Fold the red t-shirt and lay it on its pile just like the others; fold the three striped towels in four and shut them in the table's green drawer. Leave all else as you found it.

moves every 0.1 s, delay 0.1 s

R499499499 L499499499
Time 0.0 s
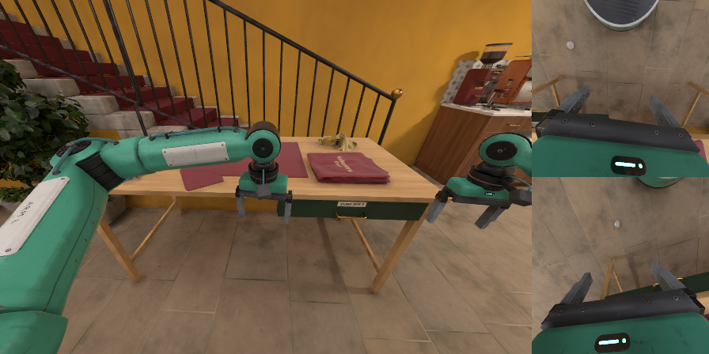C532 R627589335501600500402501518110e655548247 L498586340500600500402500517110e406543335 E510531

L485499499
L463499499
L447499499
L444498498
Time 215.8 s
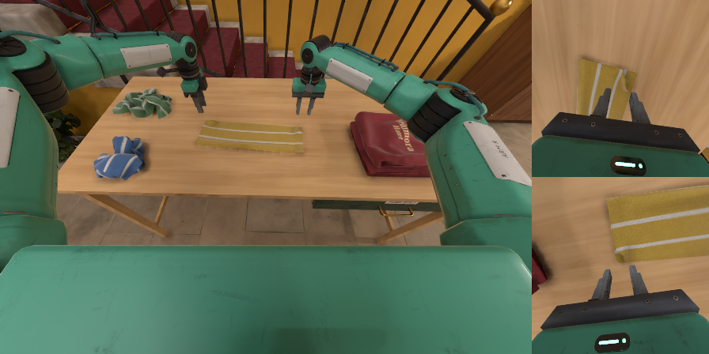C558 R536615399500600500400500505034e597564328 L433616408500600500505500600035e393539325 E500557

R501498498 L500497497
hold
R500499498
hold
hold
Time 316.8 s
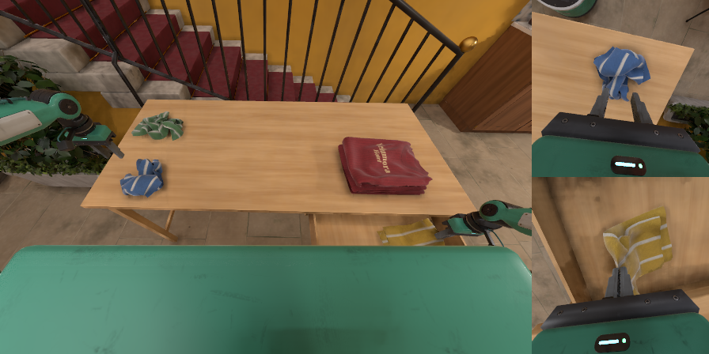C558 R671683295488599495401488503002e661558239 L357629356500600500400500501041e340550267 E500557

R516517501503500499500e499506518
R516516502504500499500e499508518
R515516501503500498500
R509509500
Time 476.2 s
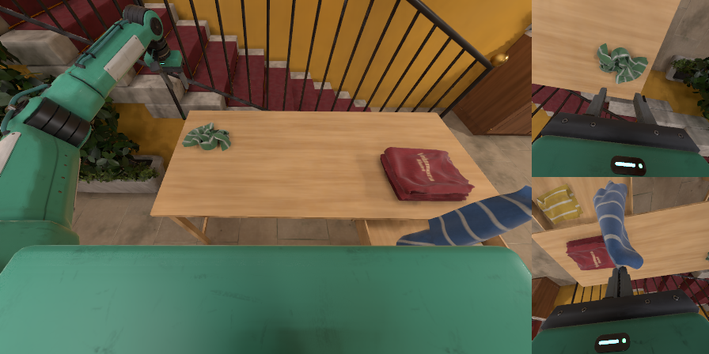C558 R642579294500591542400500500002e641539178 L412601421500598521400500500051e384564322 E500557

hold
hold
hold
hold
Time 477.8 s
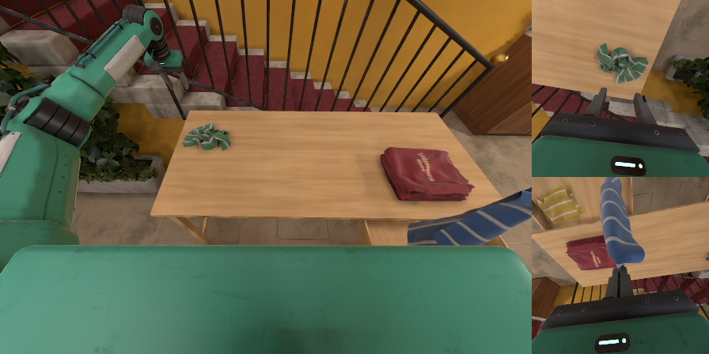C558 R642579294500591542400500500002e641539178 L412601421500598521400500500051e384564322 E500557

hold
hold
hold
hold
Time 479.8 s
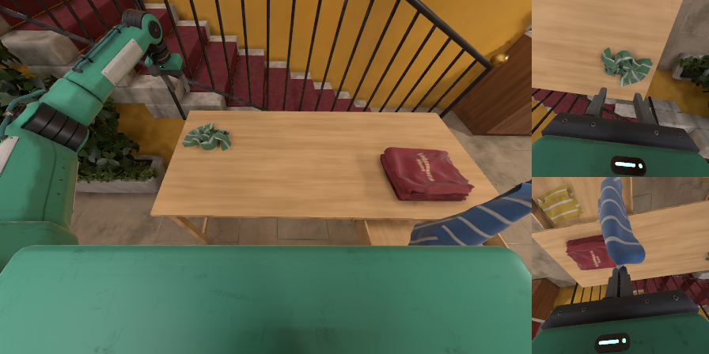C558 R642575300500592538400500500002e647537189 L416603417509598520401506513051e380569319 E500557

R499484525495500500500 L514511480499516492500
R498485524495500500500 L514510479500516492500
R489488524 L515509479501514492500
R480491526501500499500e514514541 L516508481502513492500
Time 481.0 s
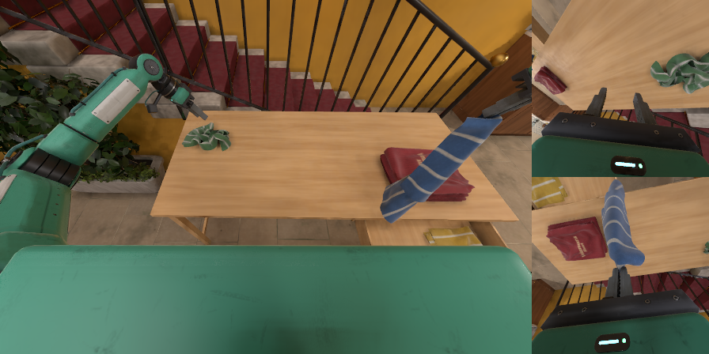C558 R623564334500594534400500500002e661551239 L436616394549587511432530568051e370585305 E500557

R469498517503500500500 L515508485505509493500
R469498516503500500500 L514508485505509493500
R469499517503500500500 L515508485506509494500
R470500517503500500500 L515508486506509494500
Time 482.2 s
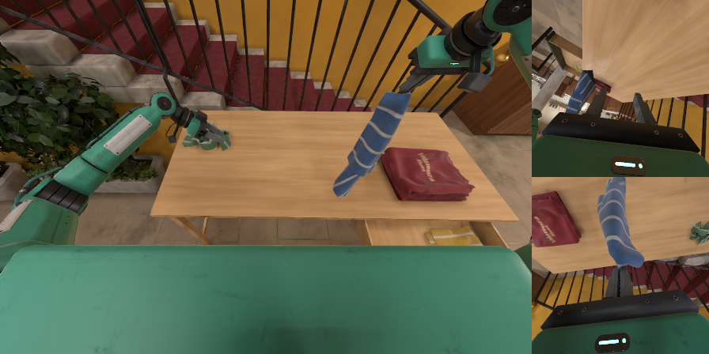C558 R585564356500590544400500500002e648563284 L457627376574567505474523594051e369600294 E500557

R472499503501500501500e487495521 L512504489506505495500
R472498504e486493521 L512504489505505495500
R472499503501500500500e486490520 L512504489505505495500
R472499503e487491519 L513504490506505495500
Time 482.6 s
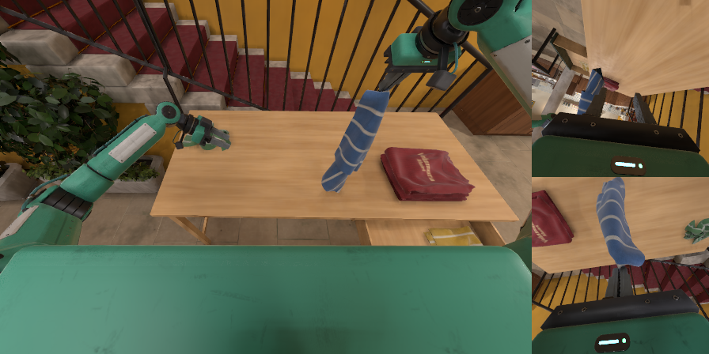C558 R572563358500589545400500500002e643559292 L463629372579561504483516597051e369604291 E500557

R472499503501500500500e486491519 L513504489506505495500
R473499503e486490518 L513504489506505494500
R473499503501500500500e484491519 L512503489505505495500
R472499503e482496521 L513504489505505495500
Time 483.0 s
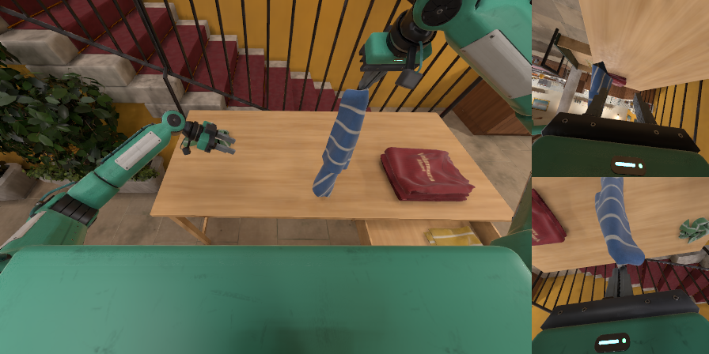C558 R560564360500589546400500500002e637554300 L468631368584554503491508599051e371609289 E500557

R472499504e480498521 L513504489506505495500
R474499504e481493518 L511503490505504495500
R484499501501500500500e490492509 L507502493503503497500
hold
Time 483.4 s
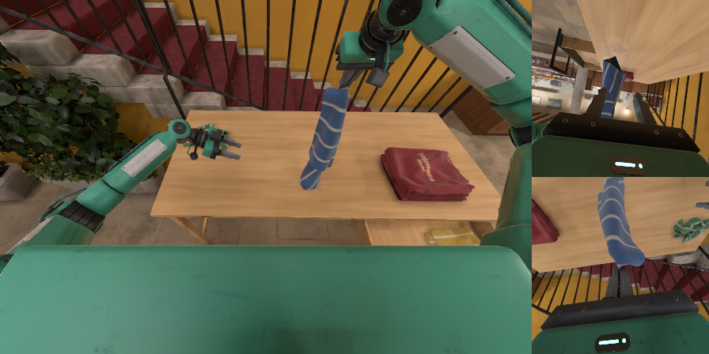C558 R547564363500588547400501500002e629551309 L474633363588547500500501600051e374614286 E500557

hold
hold
hold
hold
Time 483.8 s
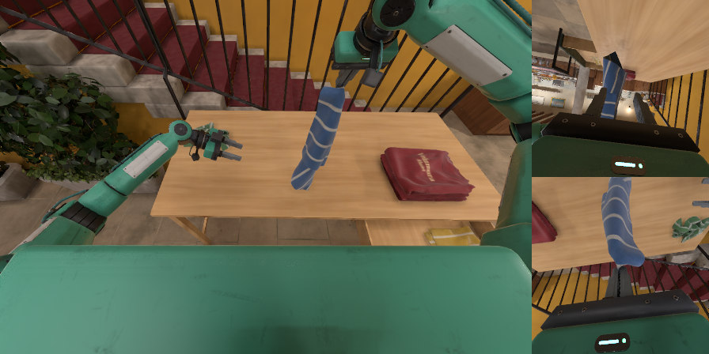C558 R547564363500588547400500500002e629550309 L474633363588547500500500600051e373614286 E500557

hold
hold
hold
hold
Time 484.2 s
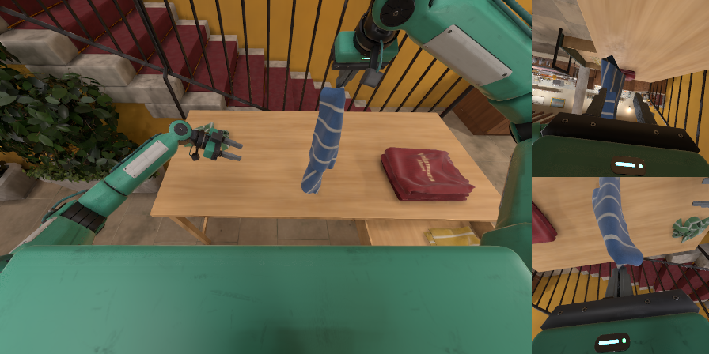C558 R547564363500588547400500500002e629551309 L475633363588547500500500600051e374614286 E500557

hold
hold
hold
hold
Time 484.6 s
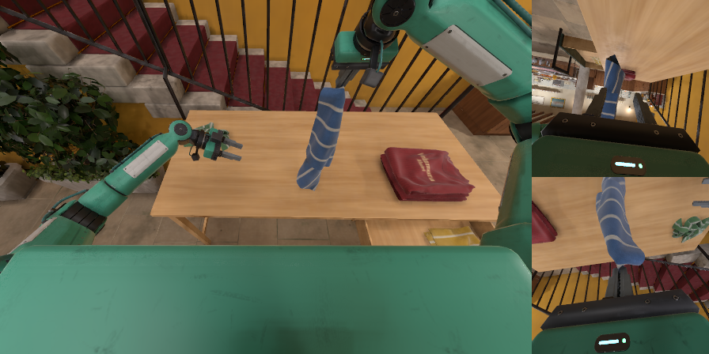C558 R547564363500588547400500500002e629551309 L474633363588547500500500600051e374614286 E500557

hold
hold
hold
hold
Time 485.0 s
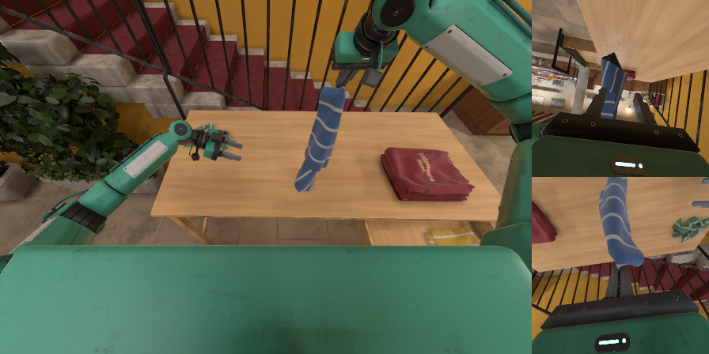C558 R547564363500588547400500500002e629551309 L474633363588547500500500600051e374614286 E500557

hold
hold
hold
hold
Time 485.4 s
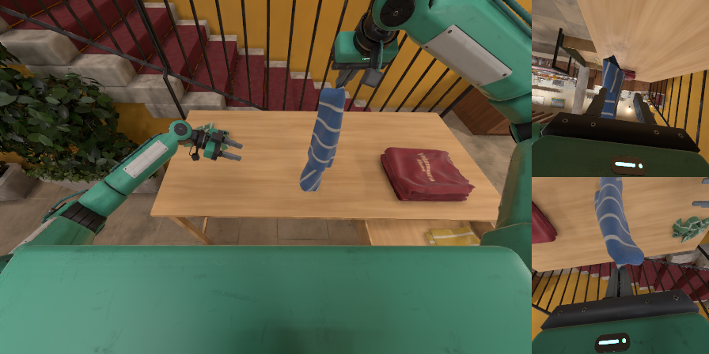C558 R547564363500588547400500500002e629551309 L474633363588547500500500600051e374614286 E500557

hold
hold
hold
hold
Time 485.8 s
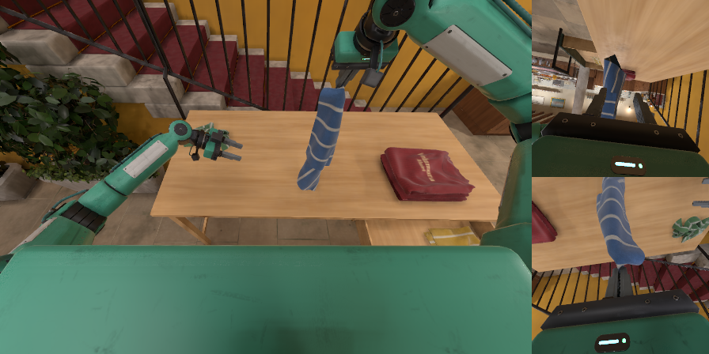C558 R547564363500588547400500500002e629551309 L474633363588547500500500600051e374614286 E500557

hold
hold
hold
hold
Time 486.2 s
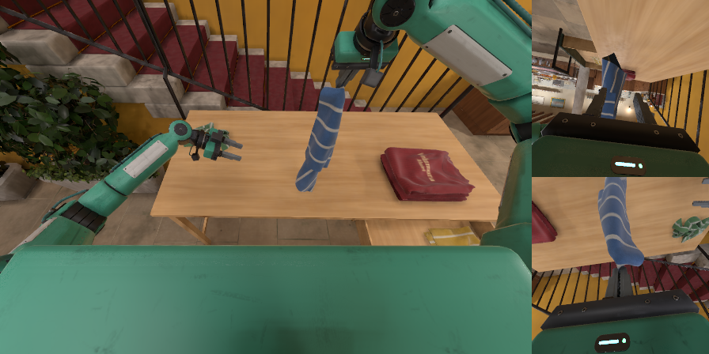C558 R547564363500588547400500500002e629551309 L474633363588547500500500600051e374614286 E500557

hold
hold
hold
hold
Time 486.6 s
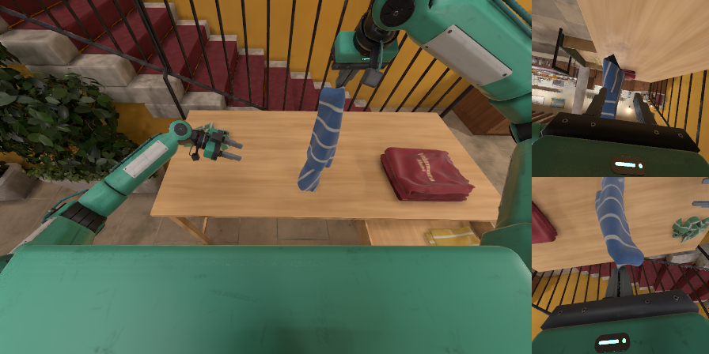C558 R547564363500588547400500500002e629551309 L474633363588547500500500600051e374614286 E500557

hold
hold
hold
hold
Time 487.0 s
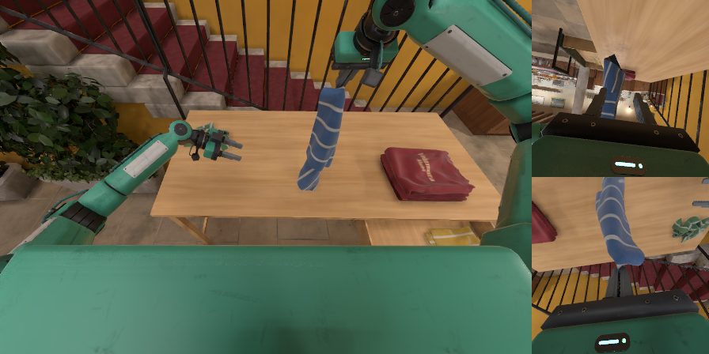C558 R547564363500588547400500500002e629551309 L474633363588547500500500600051e374614286 E500557

hold
hold
hold
hold
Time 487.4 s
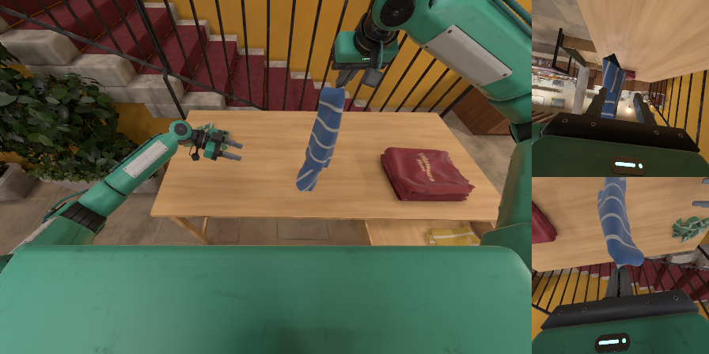C558 R547564363500588547400500500002e629551309 L474633363588547500500500600051e374614286 E500557

hold
hold
hold
hold
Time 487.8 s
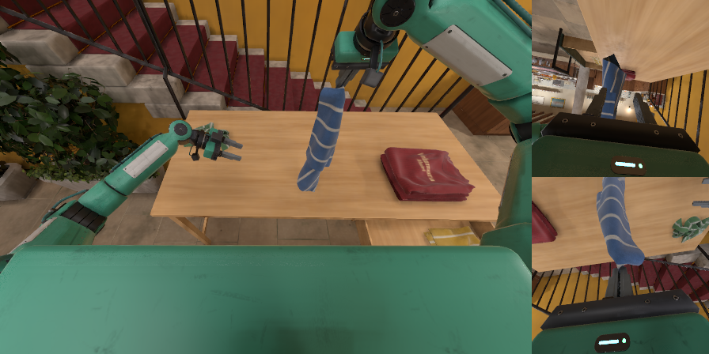C558 R547564363500588547400500500002e629551309 L474633363588547500500500600051e374614286 E500557

hold
hold
hold
R499499500500496500500 L504498498500500498500
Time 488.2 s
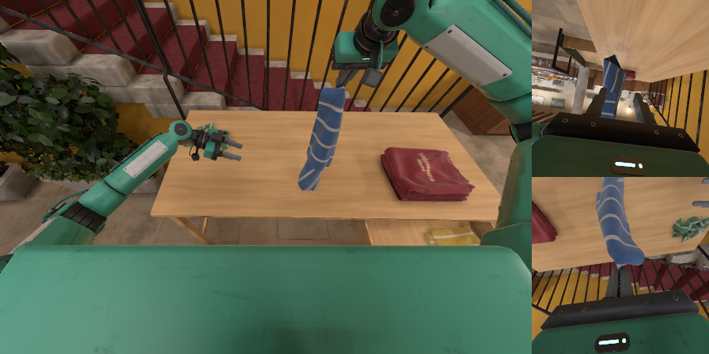C558 R547564363500588547400500500002e629551309 L474633363588547500500500600051e374614286 E500557

R498499501500491500500 L508498497500500496497
R498499502500488500500 L510498497500500496500
R497499502500488501500 L510498497500500496500
R497499502500489501500 L509498497500500495500
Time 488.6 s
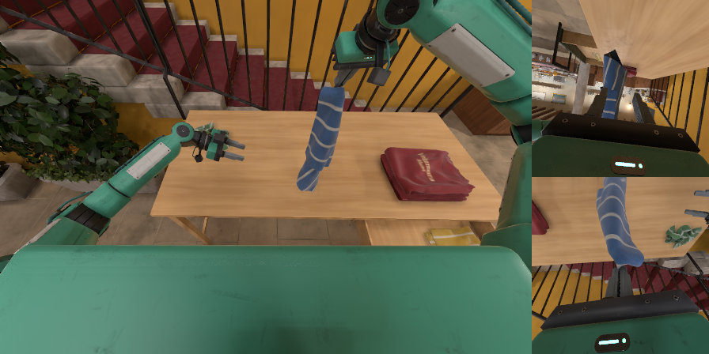C558 R546564364494588547401501486002e630551308 L478633362590543500500500600048e375616286 E500557

R497499501500489500500 L509498497500500495500
R497499501500488500500 L509498497500500496500e505504501
R498499501500488500500 L509498497500500496496
R499499500501488500500 L509498497501500496500
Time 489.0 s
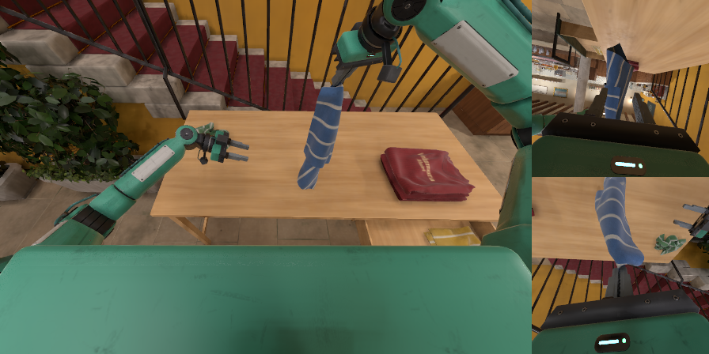C558 R545564365486588545405500469002e631553307 L482632362593537499500500600048e377618285 E500557

R499499499501487501500 L509498497501500496500
R500499499500486501500 L509497497500500496500
R500499499500485500500 L509498497500499495500
R500499499500485500500 L509499497500499495500
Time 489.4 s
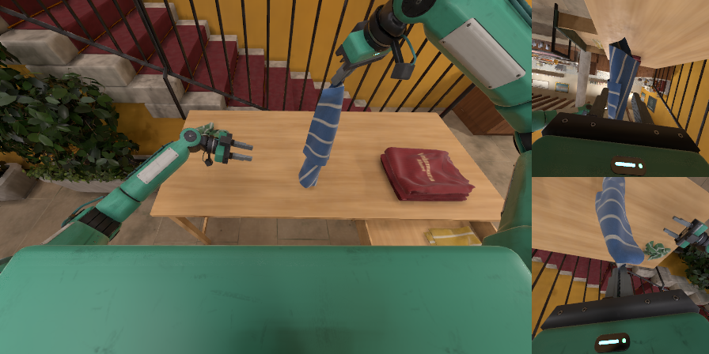C558 R545564365477588541413500450002e633555305 L486632361595531500500500600044e380621285 E500557

R500499498500486500500 L509498497500500496497
R500498498500486500500 L509497497500500496500
R499498499500486500500 L509498497500500496497
R499499499500486500500 L508498497500500495500
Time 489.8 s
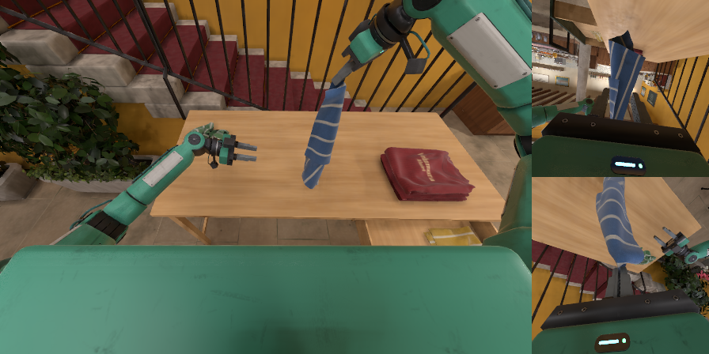C558 R545563365468588535426500432002e634556304 L490631360597524500500500600039e383624283 E500557

R499499499500486500500 L508498497500500495500
R500499498501486500500e501501499 L509498497500500496500
R500499498501486500500 L509498497500500496497
R500499498500486500500 L509498497500500496500
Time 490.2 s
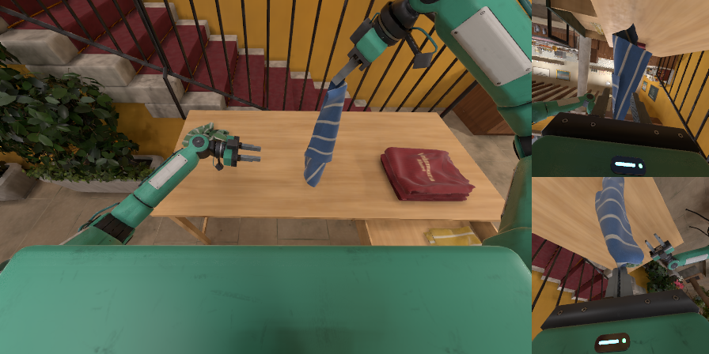C558 R545563365461588527445501417002e634557303 L494631359599517500500500600036e387628282 E500557

R499499498500486500500 L509498497500500496500
R499499499500486500500 L509498497500500495500
R499499499500486500500 L508498497500500495500
R499499499500487500500 L508498497501500496500
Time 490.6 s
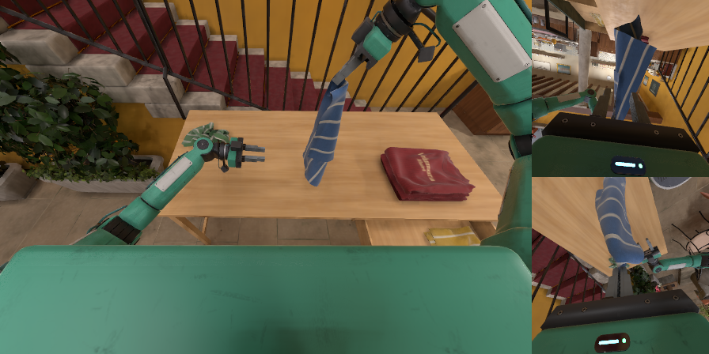C558 R544563365456588517464500407002e633559305 L498630358599510500500500600036e391631281 E500557

R499499498500488500500 L509498497501500496497
R500499498500488500500 L509498497500500496500e509504500
R500499498500488500500 L509497497500500495500e509503500
R499499499500489500500 L508498497500500495500e511505499
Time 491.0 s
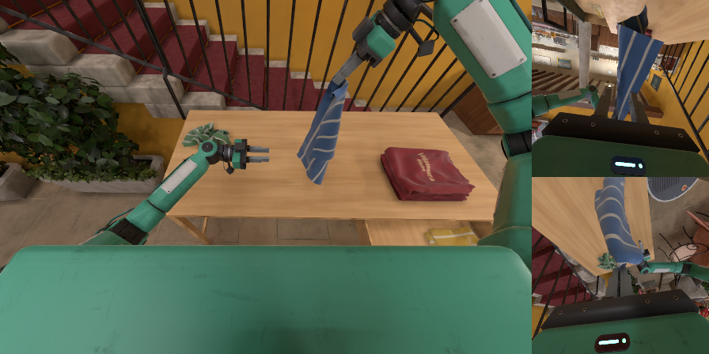C558 R545564365454588509482500402002e631560306 L503630357600504500500500600033e395633280 E500557

R499499499500489500500 L508498497500500496497
R499499499500489500500 L509498497500500496500
R499499498500489500500 L508498497500500496500
R500499498501493500500
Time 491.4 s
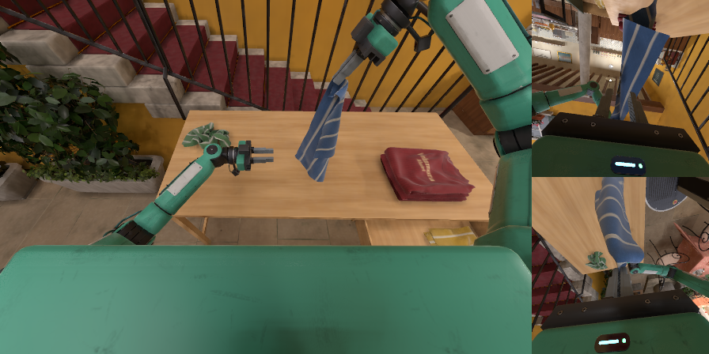C558 R544564365453588502496500400002e630560308 L506630357600498500500500600030e399636280 E500557

L501498498
R499499498500500500500
L499499499
hold
hold
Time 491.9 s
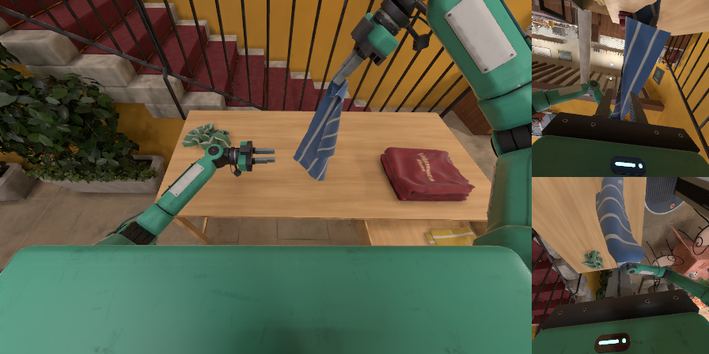C558 R545564365453588500500500400002e629560308 L507629356600497500500500600030e400636279 E500557

hold
hold
hold
hold
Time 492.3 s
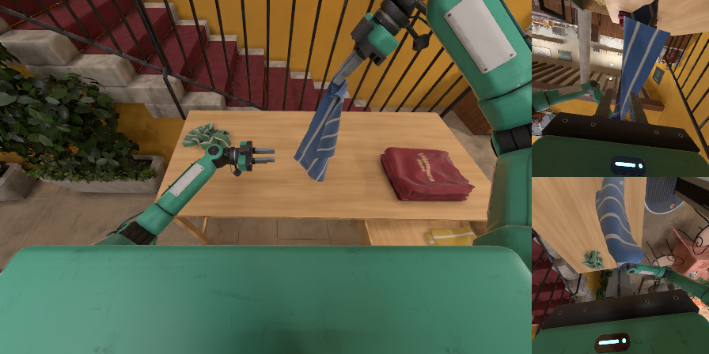C558 R545564365453588500500500400002e629560308 L507629356600497500500500600030e400636279 E500557

R499499498
hold
hold
hold
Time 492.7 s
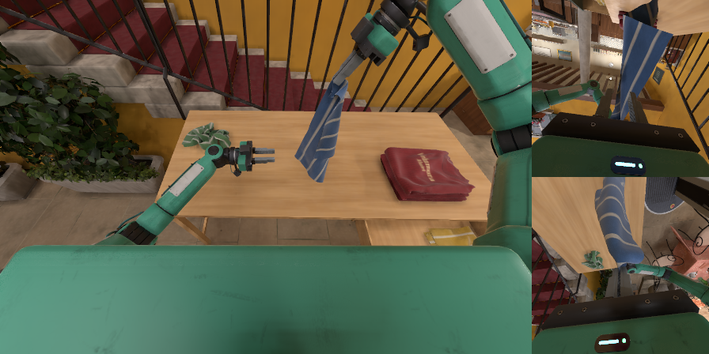C558 R544564365453588500500500400002e629560308 L507629356600497500500500600030e400636279 E500557

hold
hold
R500498496500495500500 L499504499500501499503
R501497493500490500500 L499509500500501498504
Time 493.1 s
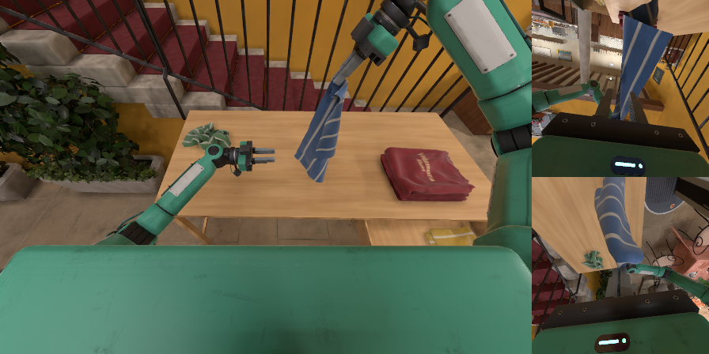C558 R545564365453588499503500400002e629560308 L507630356600496499501500600033e400637279 E500557

R502496491500488500500 L499511501500502499500
R502496491500488500500 L499510501500502499500
R502496492500489500500 L499510500500502499500
R502497492500489500500 L499511500500502499504
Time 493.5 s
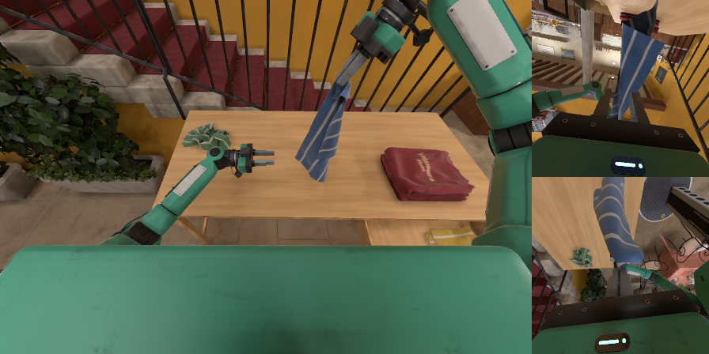C558 R546563362454588491518500402002e628561309 L507635357600495497503500600034e403638279 E500557

R502497491500488500500 L499510501500502499500
R502497491500488500500e498497502 L499510501501502499500
R502497491500489500500e501490500 L499510501500502499500
R502497491500489500500e502488499 L499510500500502499503
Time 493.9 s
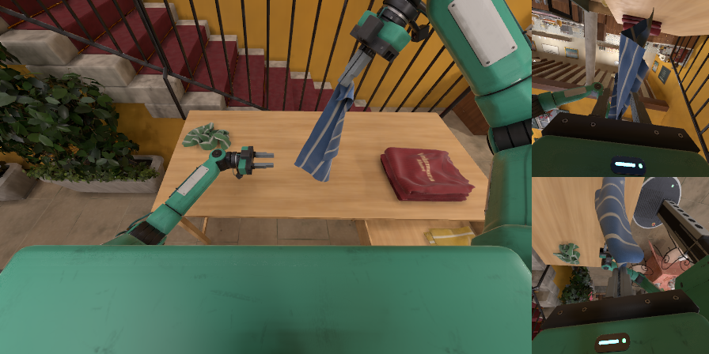C558 R547562358457588482537500407002e628559309 L506640358600493493507500600038e407638280 E500557

R502496491500489500500e502486499 L498510500500502499500
R502496492501489500500e501485500 L498511501500502499500
R502496492501488500500e499491502 L499510501500502499500
R502497492500488500500e498493502 L499510501500502499504
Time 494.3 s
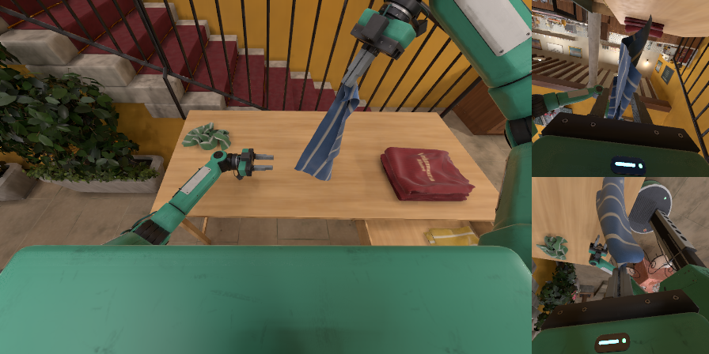C558 R548561356460589477551500414002e629554309 L506644359599491490510500600041e408639281 E500557

R502497492500489500500e499488500 L498511501500502499500e506497504
R502497492500490500500e500486499 L499510500500501499500e506500506
R501497494500493500500e499491500 L500505499500501499500
Re498498502 Le504500504
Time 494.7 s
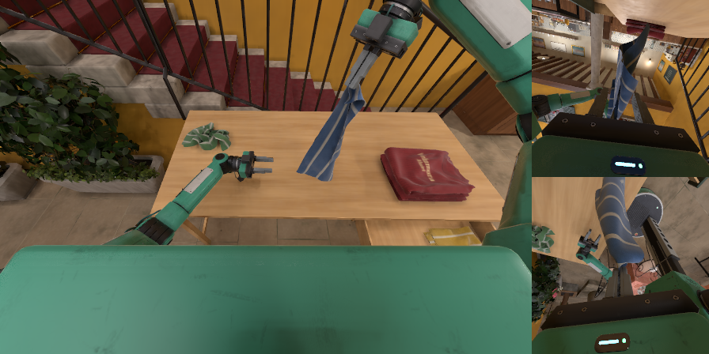C558 R549560353464588470564500423002e629549308 L506649359599490488512500599045e411638283 E500557

L499499499
hold
hold
L499499499
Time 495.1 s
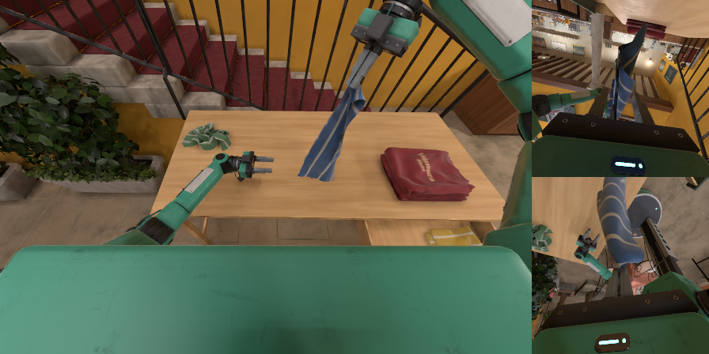C558 R549560353464588470565500424002e629548308 L506649359599490488512500599045e412638283 E500557

hold
hold
hold
hold
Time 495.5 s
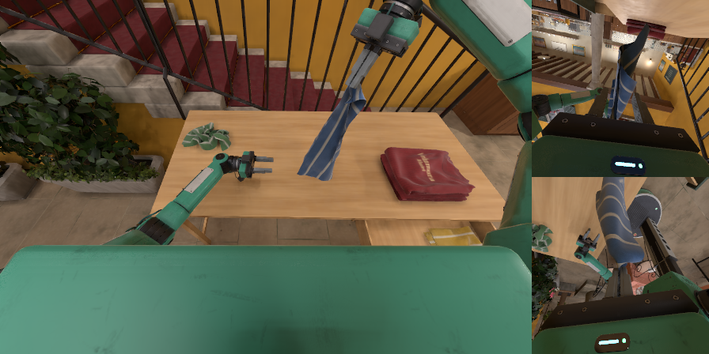C558 R549560353464588470565500424002e629548308 L506649359599490488512500599045e412638283 E500557

hold
hold
hold
hold
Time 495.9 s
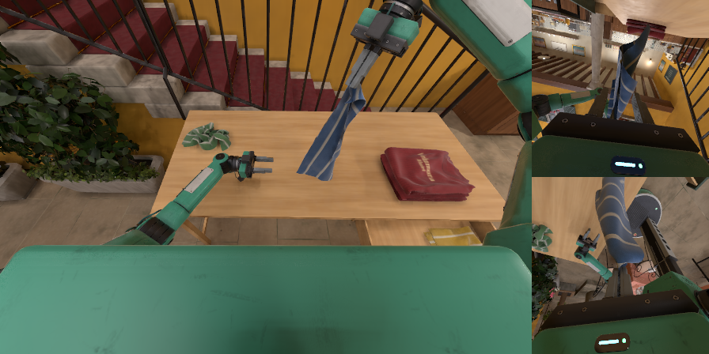C558 R549560353464588470564500424002e629548308 L506649359599490488512500599045e412638283 E500557

hold
hold
hold
hold
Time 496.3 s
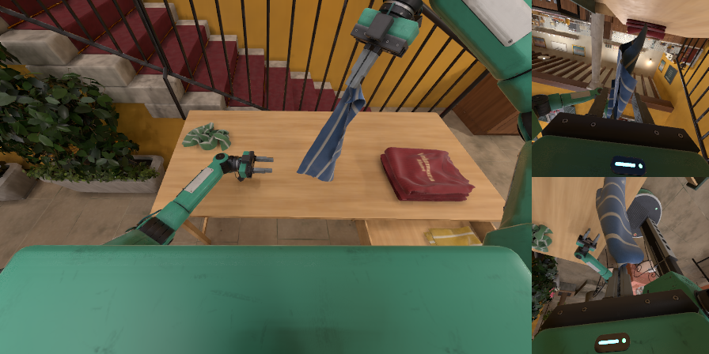C558 R549560353464588470565500424002e629548308 L506649359599490488512500599045e412638283 E500557

hold
L511501497500501499500
L522502496500501498497
L527502495500501498500
L526502495500501498500
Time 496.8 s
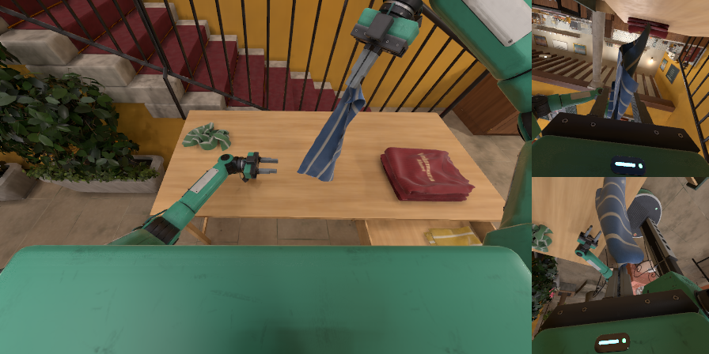C558 R549560353464588470565500424002e629548308 L512650358598488487513500599042e416639284 E500557

L526502495500502498500
L525502495500502498496e520499507
L523500495e516499506
L521498495e514499504
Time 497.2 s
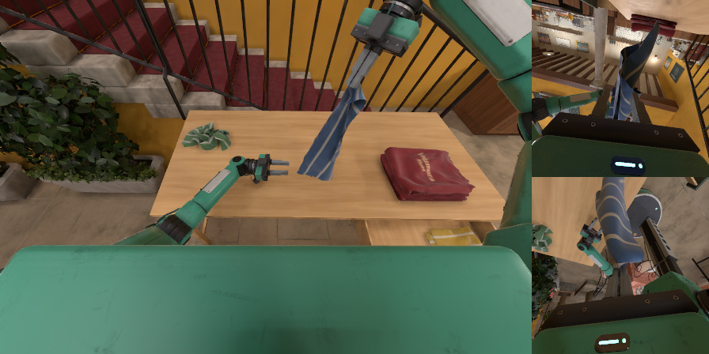C558 R549560353464588470564500424002e629548308 L524651357598485484516500599038e424640285 E500557

L521497495e514499503
L521497496500499500496e515499503
L520497496
L519497496500500500500
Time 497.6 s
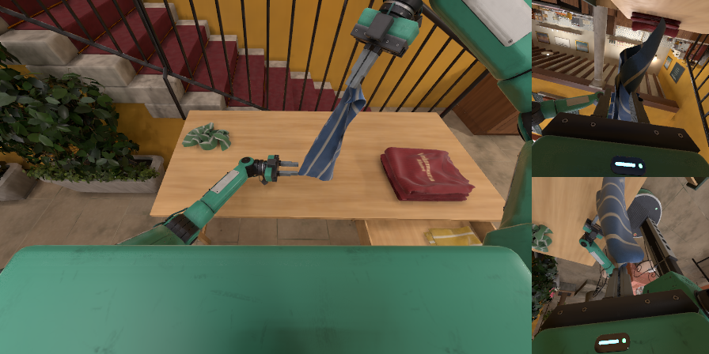C558 R549560353464588470565500424002e629548308 L534651355598485485515500599034e432640286 E500557

L511498497
L503498498
hold
L498499499500500500489
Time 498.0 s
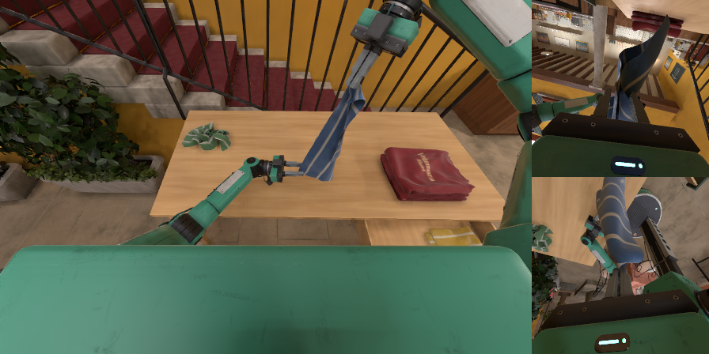C558 R549560353464588470564500424002e629548308 L537650354598485484516500599034e434640286 E500557

L499499499
hold
hold
L499499499500500500488
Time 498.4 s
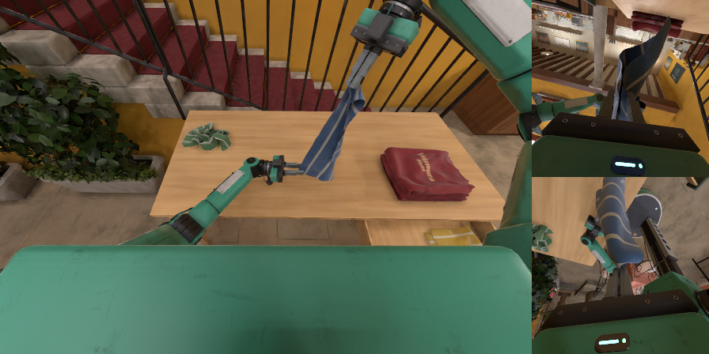C558 R549560353464588470565500424002e629548308 L538651354598485484516500599023e434640286 E500557

hold
L499499498500500500489
hold
hold
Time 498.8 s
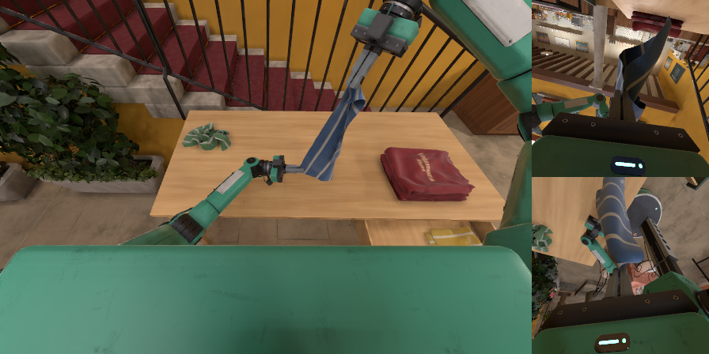C558 R549560353464588470564500424002e629548308 L538651354598485484516500599002e434640286 E500557

hold
hold
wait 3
R498503497502497499500 L486493498501499506500
R498507495503493498500e498495501 L474488496502498513500
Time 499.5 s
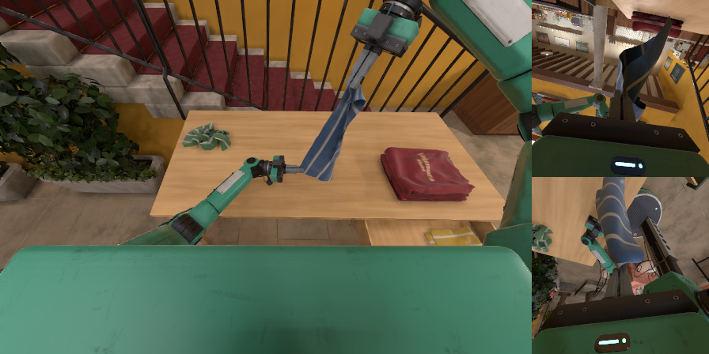C558 R549560353464588470565500424002e629548308 L538651354598485484516500599002e434640286 E500557

R496508494503492497500e498492501 L468486494502498515500e450492503
R496506495503492497500e497493502 L468485493502499515500
R498507495503492497500 L469485494502499515500
R500509495503493497500 L470487495502499515500
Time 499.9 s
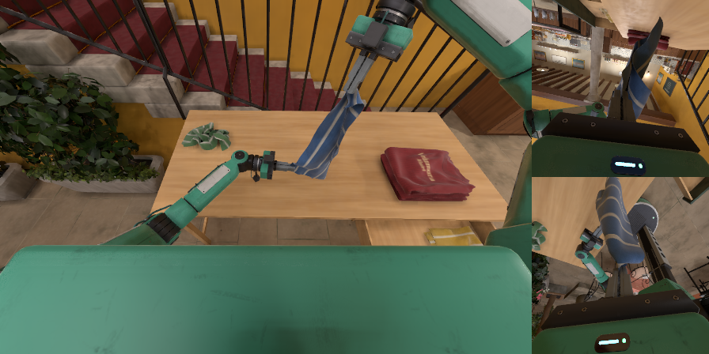C558 R549563351471591470573501431002e629545308 L526644353599506487513500599002e413637287 E500557

R499509496504492497500 L470485496502499515500
R498509495504492497500e498497502 L469486495502499516500
R497508495503492497500e498491501 L469486495502498515500
R497507495503492497500e498492501 L469486494502498515500
